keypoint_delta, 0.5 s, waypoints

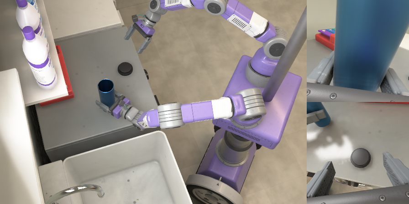R -66 1509 1191, -53 75 -41, -62 0 79, 94. L -198 1583 934, -79 11 61, 61 0 79, 76. Camera 2525, 2 87 50, 100 -2 0

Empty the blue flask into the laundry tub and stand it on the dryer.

R500500500500499500500500500 L498525500495500491507500507
